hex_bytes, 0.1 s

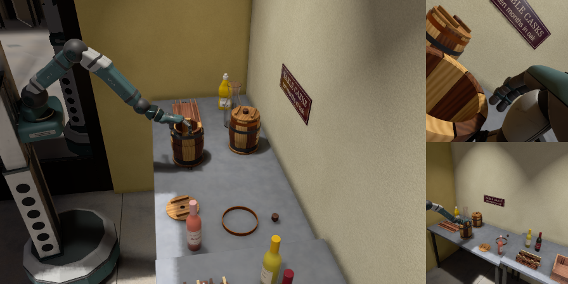R -134 960 1404, 39 92 -5, 91 -39 -11, 41, tips 15 19 124, 24 75 125, 6 74 125. Base. Camera 1169, 0 58 81, 100 -1 0

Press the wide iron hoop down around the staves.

7EC7E18518008008009348008008008008008008008008008018007FD
